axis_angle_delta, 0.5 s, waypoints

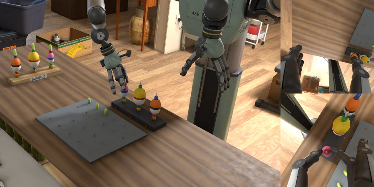R 369 -241 129, -20 46 -86, 92 38 -1, 20, tips 0 -22 145, 23 89 140, 0 17 147, -23 92 138. L 527 189 346, 0 0 -100, 0 -100 0, 126, tips 0 76 145, 23 -74 147, 0 -74 147, -23 -74 147. Base. Camera 1559 603 844, -75 -47 -46, -57 82 8

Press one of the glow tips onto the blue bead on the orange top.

right position: 0.4 -0.1 2.0; rotation: -0.75 -0.56 -0.35 0.2; gripper: 2.3; thumb: 0.0 0.0 0.0; index: 0.0 1.3 -1.1; middle: 0.0 0.3 0.0; ring: 0.0 1.0 -0.8
left position: 0.0 0.0 0.0
base: 0.0 0.0 0.0
